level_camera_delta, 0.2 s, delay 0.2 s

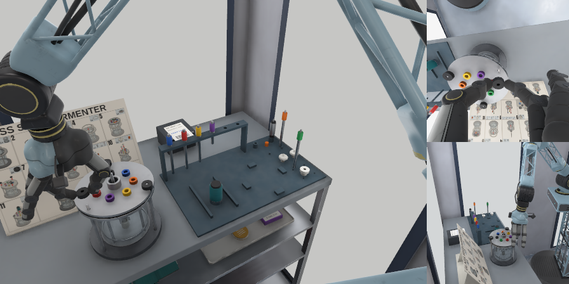R -297 455 465, -2 98 17, -94 4 -33, 23, tips 0 -23 175, 30 106 171, 0 23 178, -30 106 171. Camera 690, -1 58 82, 100 1 0

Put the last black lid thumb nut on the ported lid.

R501506500500500500485t500504499i500499500m500494499r500499500
